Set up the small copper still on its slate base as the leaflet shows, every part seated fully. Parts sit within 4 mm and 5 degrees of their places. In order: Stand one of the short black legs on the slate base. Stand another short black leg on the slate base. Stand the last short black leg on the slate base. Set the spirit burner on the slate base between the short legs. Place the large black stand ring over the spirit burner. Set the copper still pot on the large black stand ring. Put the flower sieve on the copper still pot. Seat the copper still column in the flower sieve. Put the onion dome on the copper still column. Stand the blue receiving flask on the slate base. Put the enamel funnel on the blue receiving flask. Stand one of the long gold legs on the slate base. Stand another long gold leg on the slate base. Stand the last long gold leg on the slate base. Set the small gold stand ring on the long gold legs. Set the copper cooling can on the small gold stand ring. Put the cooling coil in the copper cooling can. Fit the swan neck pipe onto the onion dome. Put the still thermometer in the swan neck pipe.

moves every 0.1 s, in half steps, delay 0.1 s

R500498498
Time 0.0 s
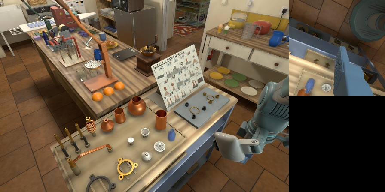C541 R575635315500600500432500426090e543498262

B500496500
B501487500
B501474500
B502461500
B503449500
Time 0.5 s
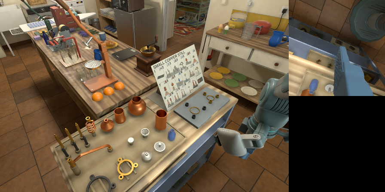C541 R580634322500600500432500426090e549498270

B503441500
B503436500
B503435500
B503436500
B503441500
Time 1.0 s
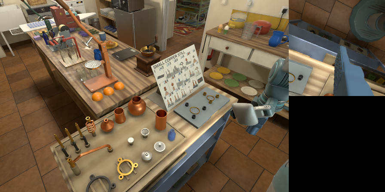C541 R601635347500600499432500426090e569498294

B503449500
R497496494 B502459499
B501471499
B501485500
hold
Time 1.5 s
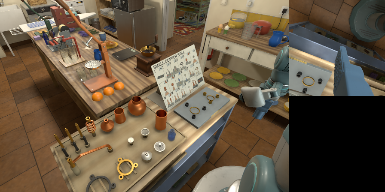C541 R613635362500600499432499426090e580498308

hold
hold
hold
hold
hold
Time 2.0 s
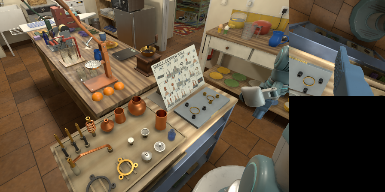C541 R612635362500600499432500426090e580498309

hold
R479496496500502500500
R455498497500504500500
R423500499500506500500
R401506497500506500460
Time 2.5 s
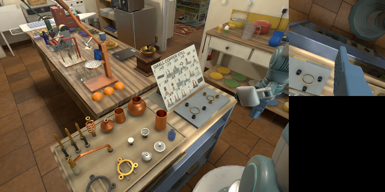C541 R604635362500600499430500428090e577497308

R387508499500508500460
R385510499500508502460
R383512497500508502460
R383514497500510502468
R383512497502510502500
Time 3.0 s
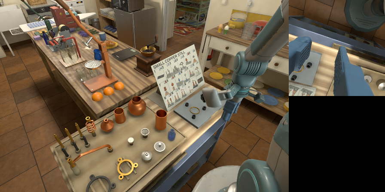C541 R575638362502600499425501434028e565496309

R383514497502508504500
R383514497500508504500
R383514497500510504500
R383514497500510504500
R383514497500508504500
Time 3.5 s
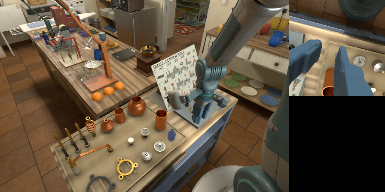C541 R543642362501600500419501441026e553497312

R383514497500508504500
R381514499500508502500
R383516497500510502500
R383516497500510504500
R383516497500508504500
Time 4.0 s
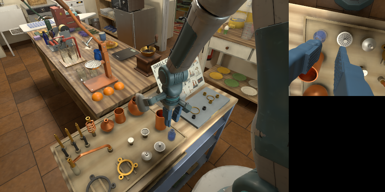C541 R516646362501600500415501447026e538501316

R383516497500508504500
R383516499500508502500
R383516499500510502500
R383516499500508502500
R383516499500508504500
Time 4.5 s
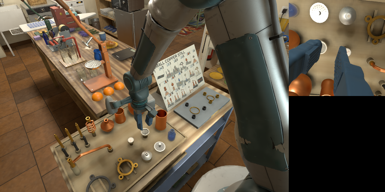C541 R486651363501600500412501453026e521509319

R383516499500508504500
R383516499500510502500
R383518499500510502500
R383518499500508502500
R385518499500508502500
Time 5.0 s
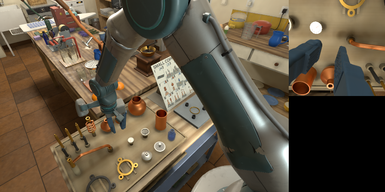C541 R456656363501600500408501461026e504520321

R385518499500508502500
R387520501500508504500
R391520500500508504500
R403518501500508502500
R417516499500506502500
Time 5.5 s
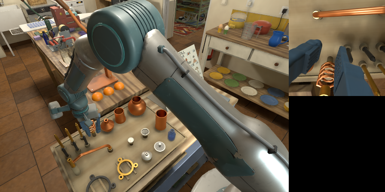C541 R428661363501600500405501468026e489536321

R442512501500504502500
R464510500500504502500
R484504502
hold
hold
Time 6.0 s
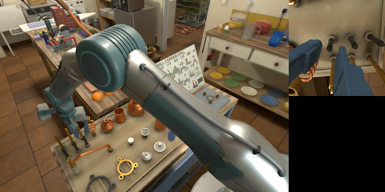C541 R419664363501600500404501470026e484543321

hold
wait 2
R506496499
R506494499
hold
hold
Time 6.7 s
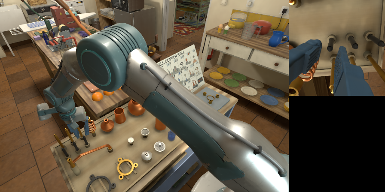C541 R419663363500600500405500470026e484542321

hold
R504510504
R507522509
R507536507
R504542504
R502544500
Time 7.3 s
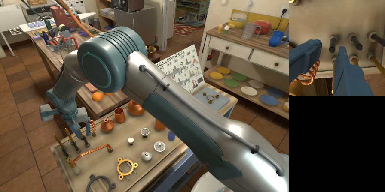C541 R420669364501600500405500470026e483547323

R502542500
R502532500
R504522500
R506508499
R506500501
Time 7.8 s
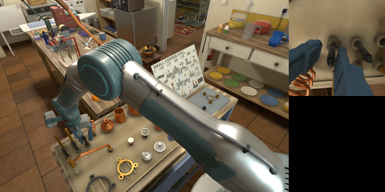C541 R420678364501600500405500470026e481552324

R506496501
hold
hold
R502498500500500500474
hold
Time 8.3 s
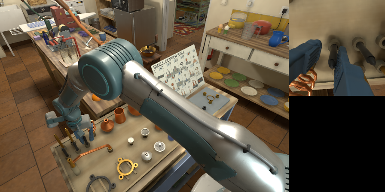C541 R421678365500600500405500470026e481551324

hold
hold
hold
hold
R502496498
R502488498
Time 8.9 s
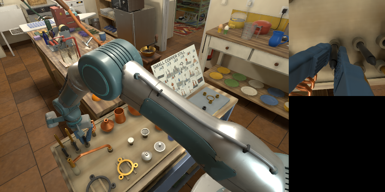C541 R421678365501600500405501470011e481552324

R502478500
R502466500
R502460500
R502462498
R502470500
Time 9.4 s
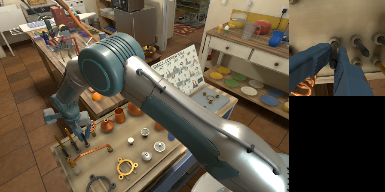C541 R420671365500600500405500470011e483547323

R502484500
R504494500
hold
hold
R508478499
R518458502
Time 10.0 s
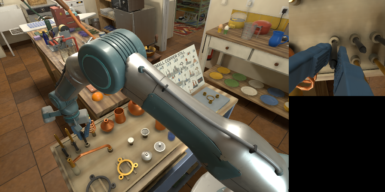C541 R421669365501600500405501470011e483545323

R541438505
R567434508500498500500
R588436514
R599446519
R605456520500498498500
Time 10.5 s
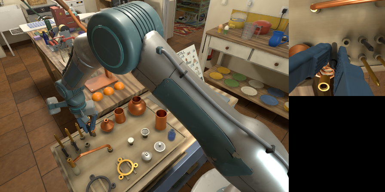C541 R435655367500600500405500469011e496528322

R607462522
R608466526500498498500
R608472530
R608476532500498498500
R608478532
